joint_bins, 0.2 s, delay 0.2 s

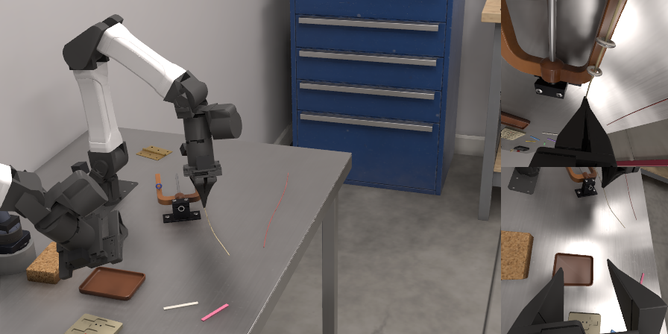R joints 37 -16 137 27 66 114, 249 -23 117, 15 63 -77, 91 22 35, 75. L joints 2 -5 127 47 74 -56, 317 279 40, 17 -28 -95, 86 51 0, 0. Camera 996 -1205 914, -32 84 -44, 94 34 -4

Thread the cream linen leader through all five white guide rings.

128 128 128 128 128 128 255 111 119 131 136 113 110 0
